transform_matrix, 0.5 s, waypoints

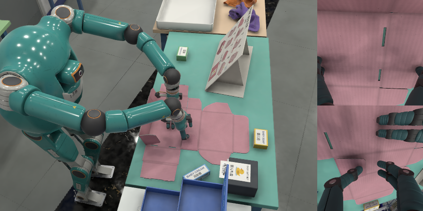R 652 -61 42, 23 26 -94, -7 97 25, 33, tips 0 -26 145, 12 24 147, -12 25 146. L 569 72 -4, 1 -1 -100, -1 100 -1, 126, tips 0 102 125, 12 -103 128, -12 -103 128. Base. Camera 750 -878 1139, -17 64 -75, 98 19 -6
right matrix: -0.971 -0.070 0.229 0.652 -0.009 0.966 0.257 -0.061 -0.240 0.247 -0.939 0.042; gripper: 0.033; thumb: 0.000 -0.026 0.145; index: 0.012 0.024 0.147; middle: -0.012 0.025 0.146
left matrix: -1.000 -0.006 0.013 0.569 -0.007 1.000 -0.008 0.072 -0.013 -0.008 -1.000 -0.004; gripper: 0.126; thumb: 0.000 0.102 0.125; index: 0.012 -0.103 0.128; middle: -0.012 -0.103 0.128
base: 0.000 0.000 0.000

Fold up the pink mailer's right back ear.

right matrix: -0.971 -0.061 0.230 0.653 -0.007 0.973 0.229 -0.053 -0.238 0.221 -0.946 0.028; gripper: 0.032; thumb: 0.000 -0.024 0.145
left matrix: -1.000 0.009 -0.003 0.563 0.009 0.999 0.052 0.074 0.003 0.052 -0.999 -0.025; thumb: 0.000 0.095 0.131; index: 0.012 -0.090 0.137; middle: -0.012 -0.094 0.135
